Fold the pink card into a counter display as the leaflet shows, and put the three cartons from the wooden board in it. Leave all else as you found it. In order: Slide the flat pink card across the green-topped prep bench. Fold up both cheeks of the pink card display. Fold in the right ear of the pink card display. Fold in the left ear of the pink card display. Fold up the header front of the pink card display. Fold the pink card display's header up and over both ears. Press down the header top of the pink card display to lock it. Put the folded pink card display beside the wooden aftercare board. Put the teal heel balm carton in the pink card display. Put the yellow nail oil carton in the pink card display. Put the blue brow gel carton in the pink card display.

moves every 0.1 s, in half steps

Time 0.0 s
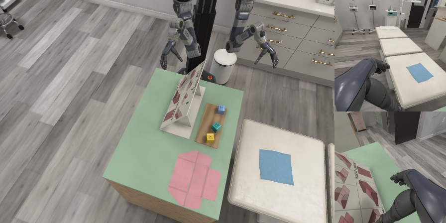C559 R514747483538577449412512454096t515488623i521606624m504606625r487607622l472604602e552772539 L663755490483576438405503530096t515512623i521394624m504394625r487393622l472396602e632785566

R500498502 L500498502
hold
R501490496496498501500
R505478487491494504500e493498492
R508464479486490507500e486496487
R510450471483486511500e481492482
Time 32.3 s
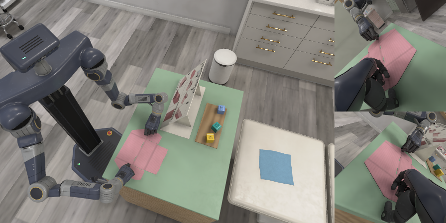C559 R447803327506599511541488590017t517524606i517568607m506544574r490540566l478539559e360758300 L478803395495599489542512590016t517474606i517430608m506457574r490460566l479461560e428786441

Ri500502501m500500501 Lt500504502
R501500504t500500501m500500501r500500501 L498502500
R502500511 L493502494
R505500517t501500502 L490504490
R506500520 L488504487
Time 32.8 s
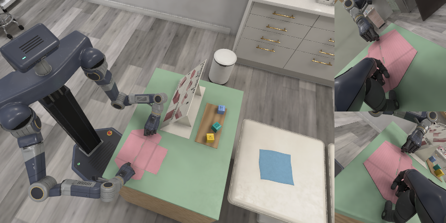C559 R447803329506599511541488590017t517525606i517570608m506544574r490540566l479539560e361758301 L477803394495599489541512590019t516478607i517430608m506457574r490460566l479461560e428786441

R505500515500498502500 L490504488
R502502511498498502500t501500501 L492504490500500500500t501500501
R500500508495500503500t500501500 L493502492504500499500t502498500
R500498508491500504500t500502499 L493500492511500496500t501497500
R500492508487500505500t500503499 L493494492514500493500t501496499
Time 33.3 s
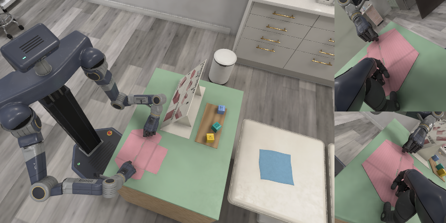C559 R448803330503600506541494591020t517521608i517570608m506544574r490540566l479539560e363757300 L476803392497600494541506591022t517480608i517430608m506457574r490460566l479461560e428786440

R500488508484500507500t500504498 L493490494514500493500t501495498
R500484510484500507500t500505498 L495484495514500493500t500493497
R500480510489500506500 L495482495511500494500
R502476511t499506497 L495478495t500492497
R502472511505498497500t499507497 L493474492495502503500t500491497
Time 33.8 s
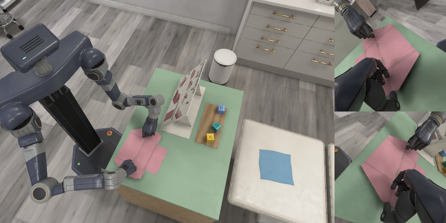C559 R448800330497600494542506591020t518521608i517570608m506544574r490540566l479539560e366752298 L476800392503600505541494591021t517480608i517430608m506457574r490460566l479461560e431786439

R503470513511498494500e499496496 L494470491489502506500
R505468517516500493500t500508497 L492468488484500507500
R506470520516500493500t500508497 L491470484484500507500t500492498
R508472522516500493500t500508497 L488472479486500507500
R509476526513500495500 L486476477489500506500t500493499
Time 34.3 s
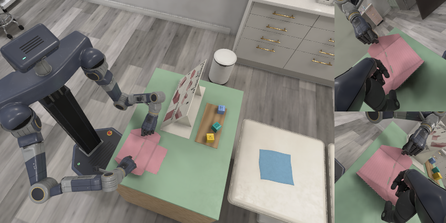C559 R450791334503600507542493591017t517524605i517570608m506544574r490540566l479539560e365753298 L474791388497600493541508591019t517477606i517430608m506457574r490460566l479461560e433785438

R510480529509498496500 L487480475491500504500t500494499
R510484529507498497500 L487484473491502502500t500495500
R510486529509500496500 L486488470489502504500
R510488529516500493500t501501502 L485490472484500509500t500499501
R510488529527500489500t501499503 L485492474475500513500
